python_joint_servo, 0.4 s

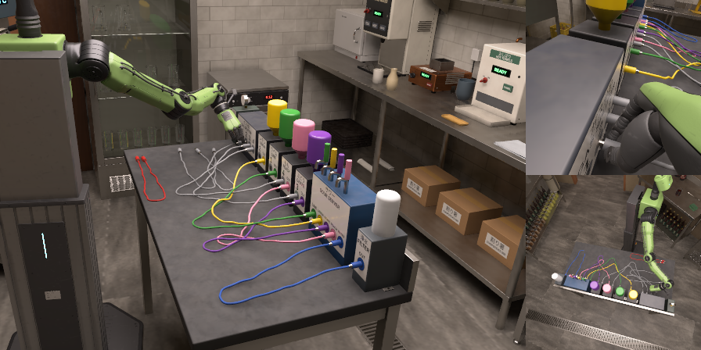R joints 30 47 48 -103 147, 364 -676 78, 9 -40 -91, -99 -15 -3, 1, tips 12 37 123, 16 59 125, 7 45 63, -10 43 56. Torso joints 779. Base. Camera -1584 -402 845, 89 -17 -42, -17 -99 4
arm.servo_j([0.519, 0.812, 0.835, -1.803, 2.560])
arm.gripper.move(0.001)
arm.move_thumb(0.012, 0.037, 0.123)
arm.move_index(0.016, 0.059, 0.125)
arm.move_middle(0.007, 0.045, 0.063)
arm.move_ring(-0.010, 0.043, 0.056)
torso.move(0.779)
base.move(0.000, 0.000, 0.000)

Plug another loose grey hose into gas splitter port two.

arm.servo_j([0.523, 0.809, 0.823, -1.786, 2.562])
arm.gripper.move(0.000)
arm.move_thumb(0.015, 0.043, 0.121)
arm.move_index(0.017, 0.052, 0.123)
arm.move_middle(0.007, 0.045, 0.062)
arm.move_ring(-0.010, 0.042, 0.056)
